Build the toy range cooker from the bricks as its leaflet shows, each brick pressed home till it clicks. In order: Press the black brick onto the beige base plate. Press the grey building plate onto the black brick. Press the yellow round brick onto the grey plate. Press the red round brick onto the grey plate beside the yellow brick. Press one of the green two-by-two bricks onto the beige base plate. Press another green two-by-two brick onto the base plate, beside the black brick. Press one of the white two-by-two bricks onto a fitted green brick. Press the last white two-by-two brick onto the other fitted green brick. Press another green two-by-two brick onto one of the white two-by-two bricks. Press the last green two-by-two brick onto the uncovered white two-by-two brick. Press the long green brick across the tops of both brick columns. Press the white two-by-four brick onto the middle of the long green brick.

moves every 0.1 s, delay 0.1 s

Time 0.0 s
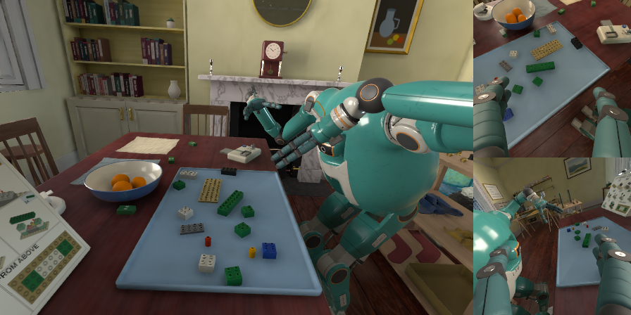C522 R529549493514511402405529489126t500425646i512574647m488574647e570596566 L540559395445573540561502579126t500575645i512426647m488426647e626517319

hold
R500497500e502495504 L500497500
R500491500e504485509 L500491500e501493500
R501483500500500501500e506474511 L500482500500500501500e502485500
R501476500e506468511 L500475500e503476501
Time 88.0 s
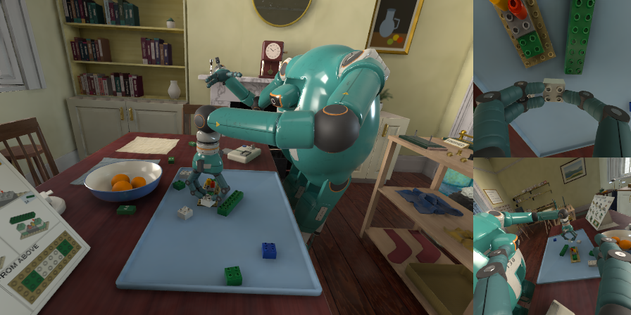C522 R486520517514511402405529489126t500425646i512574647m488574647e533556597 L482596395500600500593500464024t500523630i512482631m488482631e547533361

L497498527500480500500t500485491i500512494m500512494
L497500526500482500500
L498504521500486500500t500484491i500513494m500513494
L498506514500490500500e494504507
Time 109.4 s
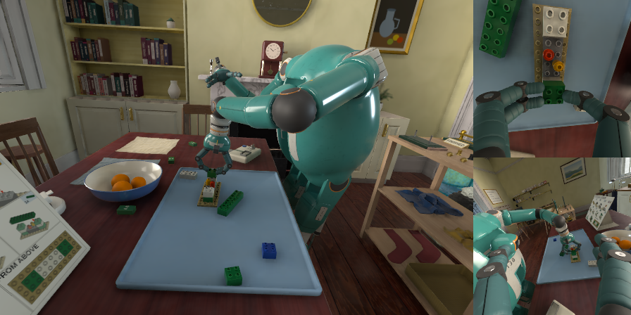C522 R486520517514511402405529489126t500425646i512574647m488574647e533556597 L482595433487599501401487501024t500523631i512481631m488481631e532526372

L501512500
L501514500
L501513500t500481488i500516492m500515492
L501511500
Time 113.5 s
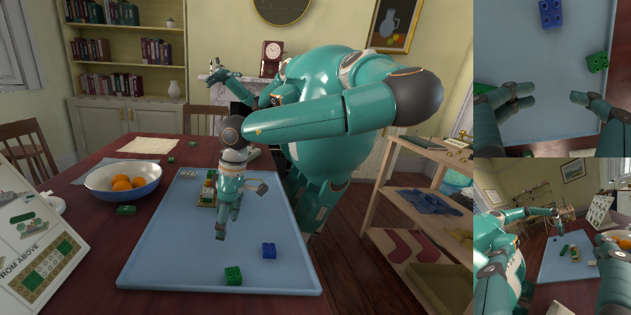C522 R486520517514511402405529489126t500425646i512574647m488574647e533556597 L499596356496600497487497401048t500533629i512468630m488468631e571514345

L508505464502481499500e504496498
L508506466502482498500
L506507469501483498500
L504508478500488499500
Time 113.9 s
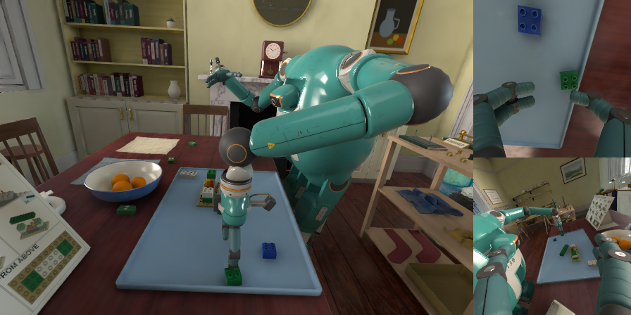C522 R486520517514511402405529489126t500425646i512574647m488574647e533556597 L502598341499600500515500401048t500533629i512468630m488468631e573514345

L503510488500493499500
L501508495
L500505498500499500500
L500503500
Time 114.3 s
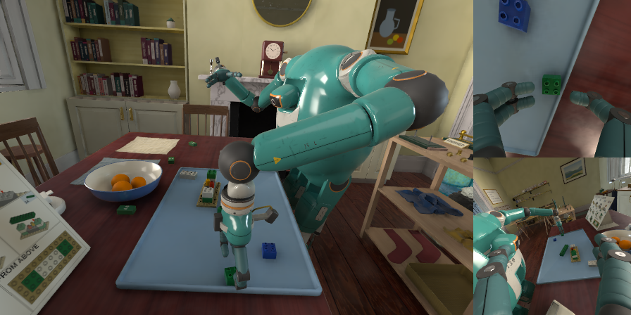C522 R486520517514511402405529489126t500425646i512574647m488574647e533556597 L503601336500600500525500403048t500533629i512468630m488468631e572516345

hold
hold
hold
L500506502t500495500i500505500m500505500
L500511503
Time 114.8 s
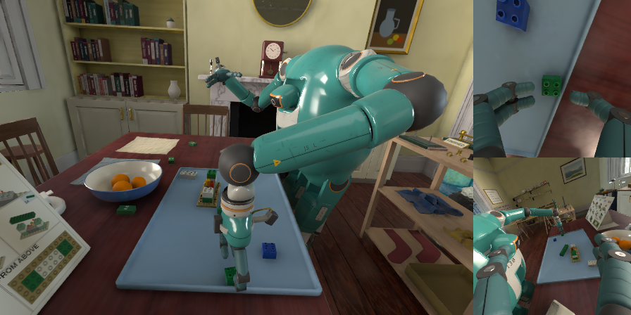C522 R486520517514511402405529489126t500425646i512574647m488574647e533556597 L503602336500600500525500403048t500533629i512468630m488468631e572516345

L500512503i500505500m500505500
L500509501t500494500i500505500m500505500
L500505500i500505500m500505500
L500502499i500505500m500505500
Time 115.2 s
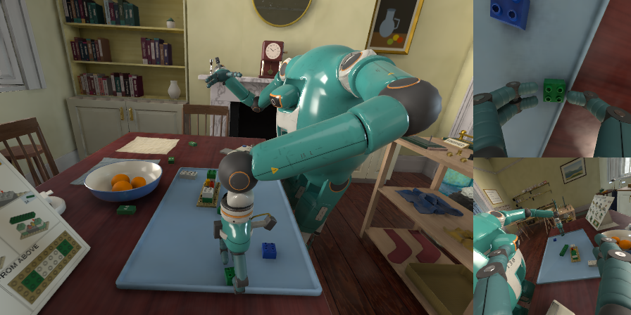C522 R486520517514511402405529489126t500425646i512574647m488574647e533556597 L503607337500600500525500403036t500527629i512474630m488474631e571519346

Lt500498500i500505500m500505500
Lt500498500i500505500m500505500
Lt500497500i500505500m500505500
Lt500502500i500502500m500502500
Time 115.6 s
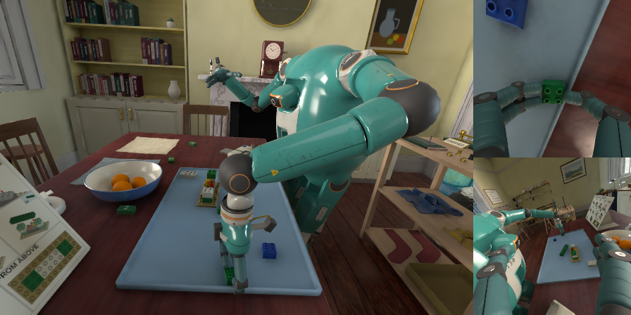C522 R486520517514511402405529489126t500425646i512574647m488574647e533556597 L503607337500600500525500403027t500524630i512480631m488480631e571519346

Lt500498499i500502499m500502499
L500501500t500498498
Lt500495499i500503499m500503499
L499499501t500496499
L497491508500496500500
L495483516500491500500m500503499
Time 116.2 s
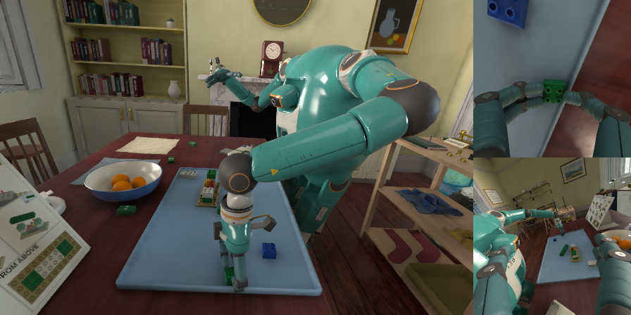C522 R486520517514511402405529489126t500425646i512574647m488574647e533556597 L503605338500600500527500404025t500523629i512481631m488481631e571518346

L492482524500486499500t500496499i500504499m500504499
L490487531500483499500
L489492535500482499500t500494497i500505498m500505498
L489493535500482499500
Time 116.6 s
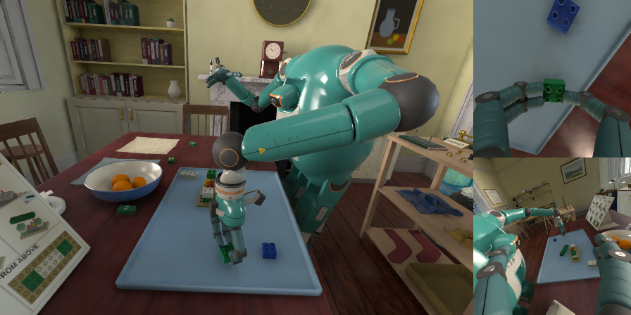C522 R486520517514511402405529489126t500425646i512574647m488574647e533556597 L499600351501600500548499412025t500524630i512481631m488481631e569517346

L489493535500482499500t500492497i500506498m500506498
L489494535500482499500
L489494535500482499500e483502507
L489494535500482499500t500491496i500507497m500507497
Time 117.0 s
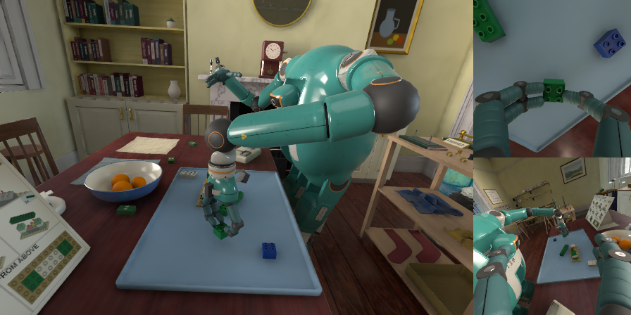C522 R486520517514511402405529489126t500425646i512574647m488574647e533556597 L495597364502600500567498426025t500523630i512481631m488481631e564518348

L489493535500481499500
L490495535500481499500t500490495i500508496m500508496
L489493535499482499500
L489494535499482499500t500489494i500509496m500509496
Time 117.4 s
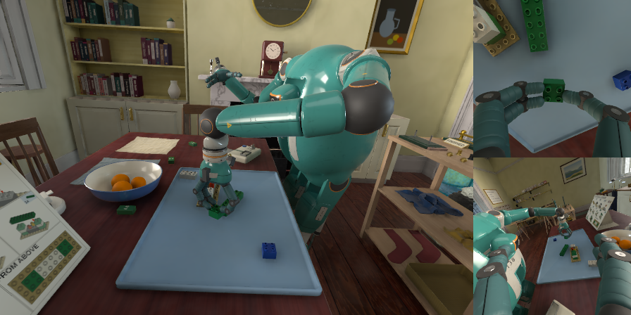C522 R486520517514511402405529489126t500425646i512574647m488574647e533556597 L490594381504600500586496450025t500523630i512481631m488481631e555521353

L489494535500482499500
L489494535500482499500
L489493535499481499500t500487493i500510495m500510495
L489494535499481499500
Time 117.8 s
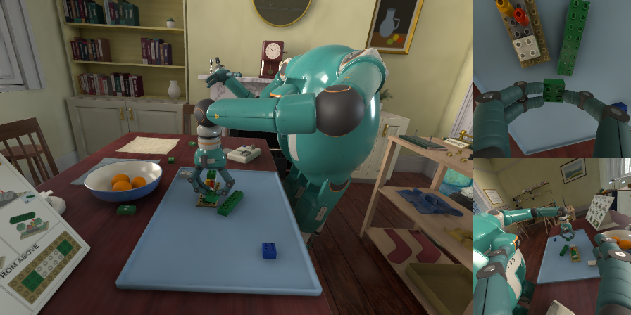C522 R486520517514511402405529489126t500425646i512574647m488574647e533556597 L485591396506600500597495475025t500523630i512481631m488481631e546524359

L489496532499483499500
L491498528499485499500t500486492i500511494m500511494e481502515
L494502521499489500500
L496506513500494500500
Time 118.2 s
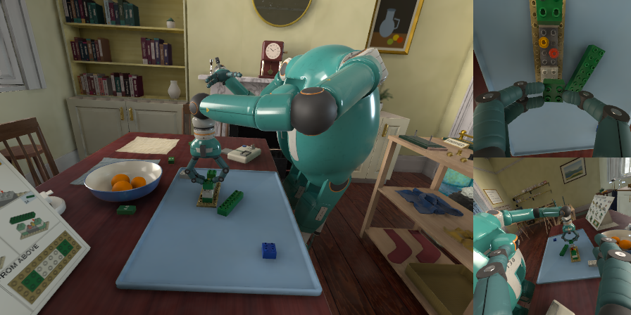C522 R486520517514511402405529489126t500425646i512574647m488574647e533556597 L481591408507600500600493497024t500523630i512481631m488481631e538525365

L498506506t500484491i500513494m500512494
L500505501500499500500
L500503500
Lt500483489i500514493m500513493
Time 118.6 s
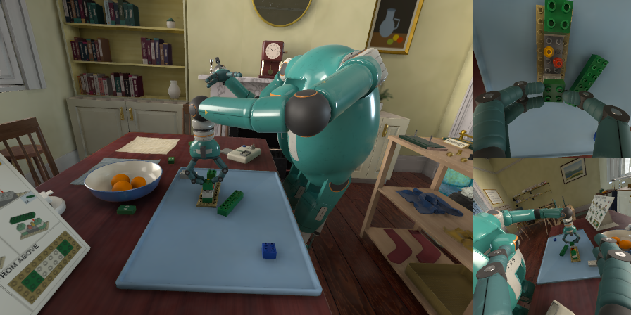C522 R486520517514511402405529489126t500425646i512574647m488574647e533556597 L481593409507600500600493500024t500523631i512482631m488482631e537527366

L500501500
hold
Lt500481489i500515493m500515493
hold
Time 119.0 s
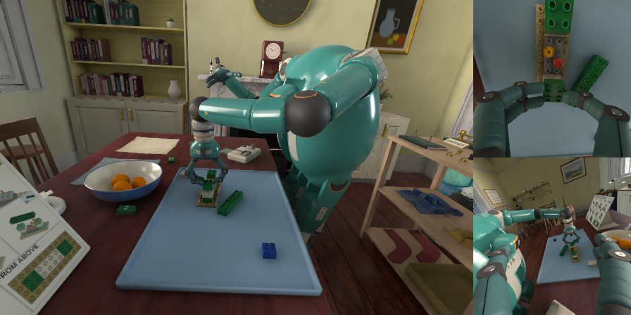C522 R486520517514511402405529489126t500425646i512574647m488574647e533556597 L481593409507600500600493499024t500523630i512481631m488481631e537527366

hold
L499500500500500502500t500481488i500516492m500515492
L499500500500501503500
hold
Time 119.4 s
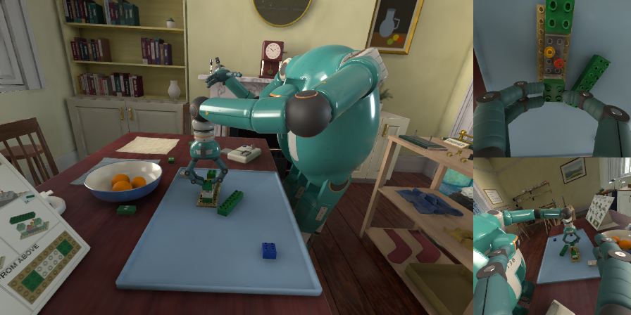C522 R486520517514511402405529489126t500425646i512574647m488574647e533556597 L480593409504600500600496499024t500523631i512482631m488482631e538527366

L500500500500500501500
hold
hold
hold
L500501500500500501500
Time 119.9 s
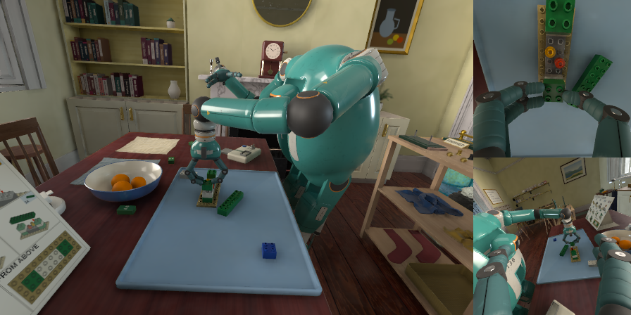C522 R486520517514511402405529489126t500425646i512574647m488574647e533556597 L480593409504600500600496499024t500523631i512482631m488482631e538527365

L500502501501500502500
L500502501501500502500
L500502500
L500502499
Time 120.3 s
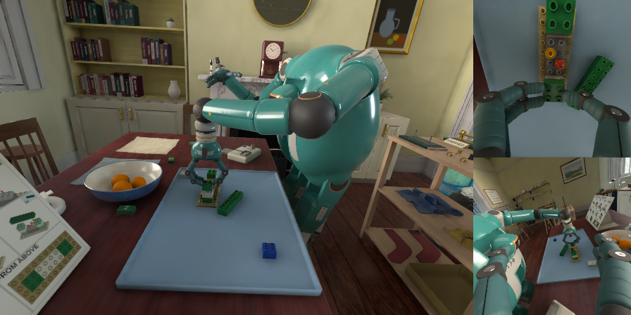C522 R486520517514511402405529489126t500425646i512574647m488574647e533556597 L480594410501600501600499499024t500523631i512482631m488482631e539527365

L500503500
L501506500
L501509500
L501513500
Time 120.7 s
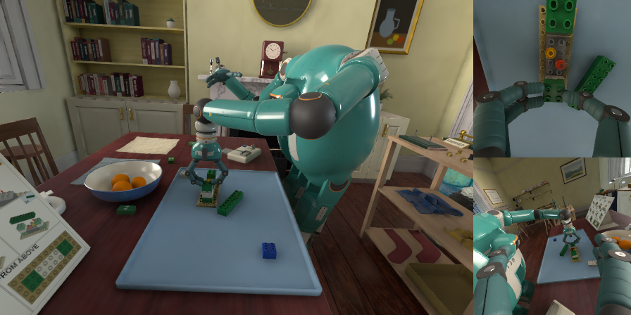C522 R486520517514511402405529489126t500425646i512574647m488574647e533556597 L480594410501600501600499499024t500523630i512481631m488481631e539527365

L501516500
L501516500
L502514499
L502507499
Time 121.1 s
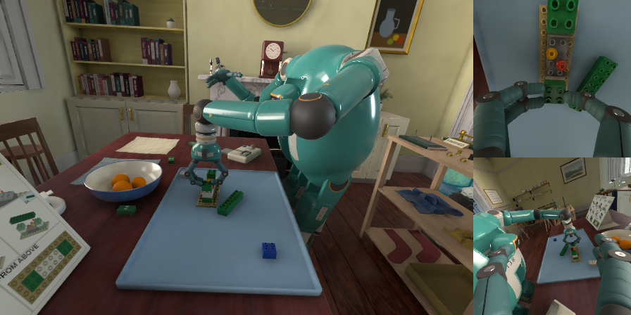C522 R486520517514511402405529489126t500425646i512574647m488574647e534556597 L480595410500600501600500499025t500524629i512482630m488482630e539528365

L502500499
L502499499
L501499499
hold
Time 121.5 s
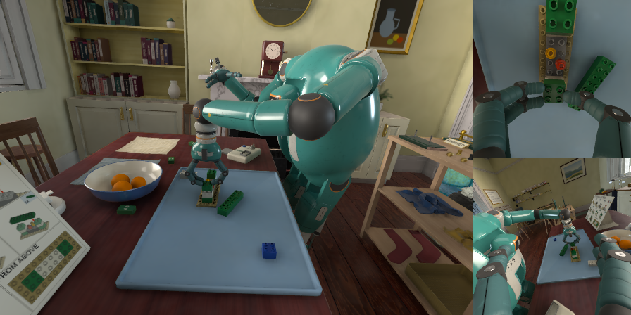C522 R486520517514511402405529489126t500425646i512574647m488574647e533556597 L480594409501600501600499499025t500523630i512482631m488482631e539528365

hold
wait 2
L501506500
L501511500501501501500
L501516500
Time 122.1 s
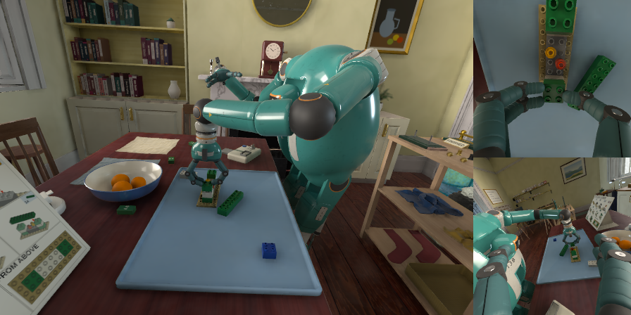C522 R486519517514511402405529489126t500425646i512574647m488574647e533556597 L480594409501600501600499499025t500523630i512481631m488481631e539528365

L501520500
L502520500
L502518500
R498500499 L498501499500500500500
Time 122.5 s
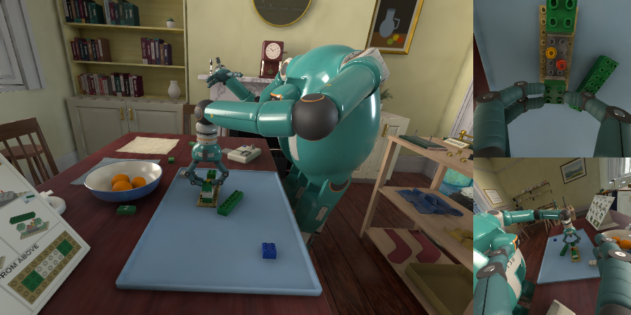C522 R486520517514511402405529489126t500425646i512574647m488574647e534556597 L480596410499600502600501498025t500525628i512482629m488482629e540529365

hold
hold
hold
Li500516491m500516491
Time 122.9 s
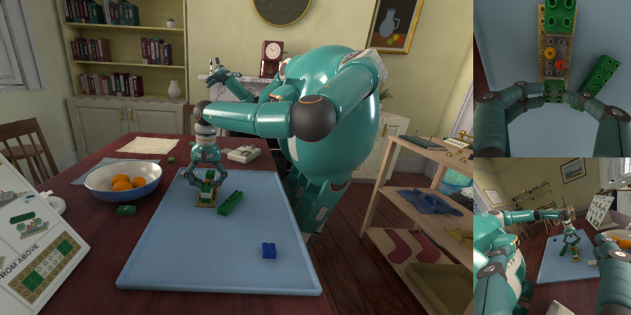C522 R486520517514511402405529489126t500425646i512574647m488574647e533556597 L479595409499600502600501498025t500523630i512482631m488481631e539528365

hold
hold
L500499500
L501497500
L500497500
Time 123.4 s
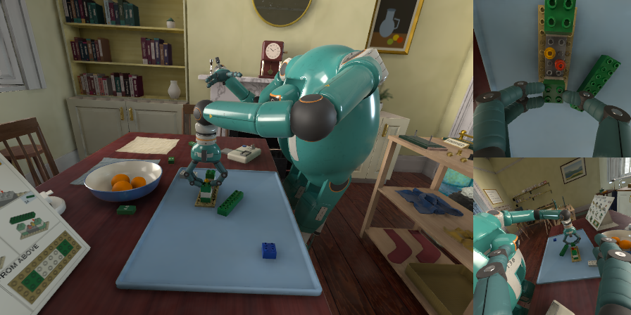C522 R486520517514511402405529489126t500425646i512574647m488574647e533556597 L479595409499600501600501498024t500523630i512482631m488481631e540528364

hold
L500500501
hold
hold
hold
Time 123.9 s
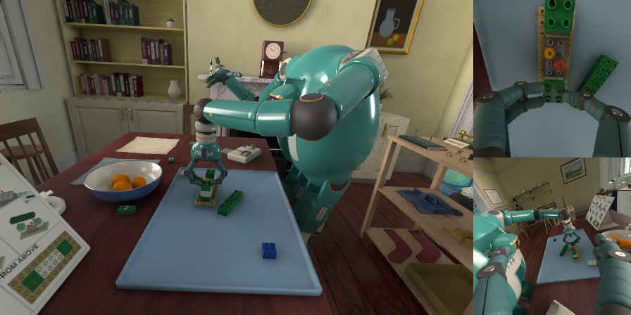C522 R486520517514511402405529489126t500425646i512574647m488574647e533556597 L479594409499600501600501498024t500523630i512482631m488482631e539528364

L500503500t500490495i500509496m500508496
L500506500t500500499i500501500m500501500
Lt500502500i500498500m500499500
Lt500503500i500497500m500497500
L501499499t500504500i500495500m500495500
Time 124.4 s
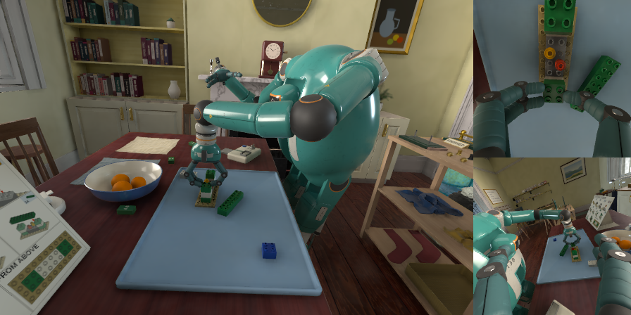C522 R486520517514511402405529489126t500425646i512574647m488574647e533556597 L479595409499600502600501498025t500524630i512481631m488482631e540529365

L501495499t500507500i500491500m500491500
L505487500500503500500t500509500i500488500m500488500
L512481500500506500500t500506500
L523486498500511499500m500494500
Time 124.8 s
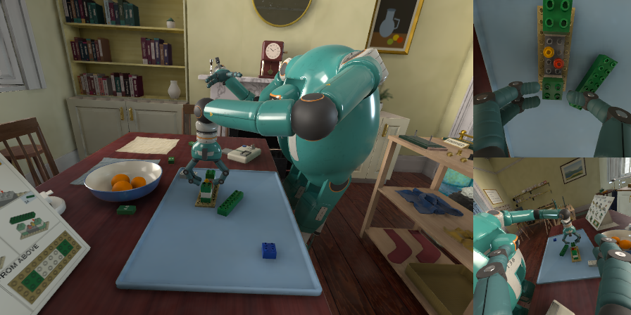C522 R486520517514511402405529489126t500425646i512574647m488574647e533556597 L481591409499600501600501495043t500532630i512472631m488472631e541526363

L532495497499516499500i500498499
L535506497499518499500
L533512498500517500500
L525519498500515499500
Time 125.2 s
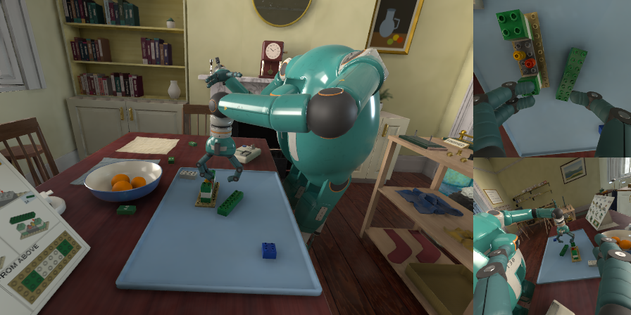C522 R486520517514511402405529489126t500425646i512574647m488574647e533556597 L494590408500600500596500473048t500534630i512468631m488468631e549525356

L517523499500513499500
L509522500500508500500
L503517500500503500500
L500511500
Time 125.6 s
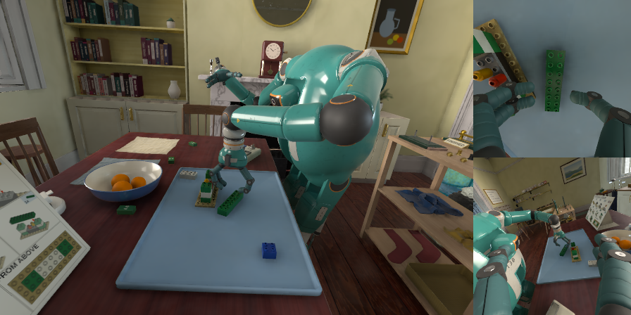C522 R486520517514511402405529489126t500425646i512574647m488574647e533556597 L500599408500600500591500458048t500534630i512468630m488468631e552528356

L500506500
L500503500
hold
hold
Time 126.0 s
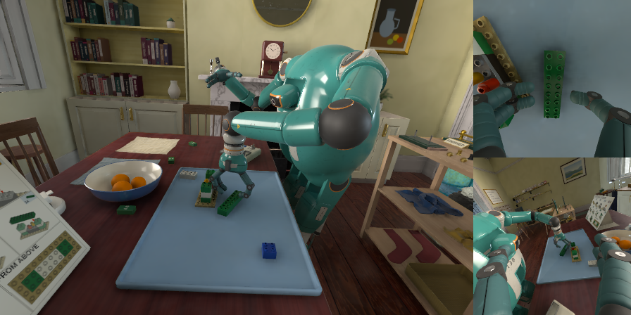C522 R486520517514511402405529489126t500425646i512574647m488574647e533556597 L500602408500600500591500458048t500534630i512468630m488468631e552529356

hold
L500507499500499500500t500495500i500505500m500505500
L500512499
L500513499500499500500i500505500m500505500
L499509500t500494500i500505500m500505500
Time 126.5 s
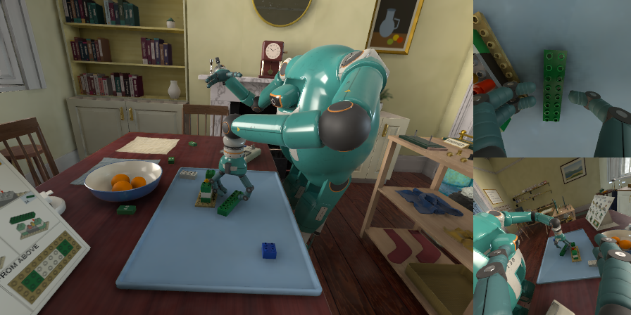C522 R486520517514511402405529489126t500425646i512574647m488574647e533556597 L500605407500600500591500459041t500530630i512472631m488472631e553531357

L500506500i500505500m500505500
Li500505500m500505500
L500501500t500497500i500505500m500505500
Li500505500m500505500
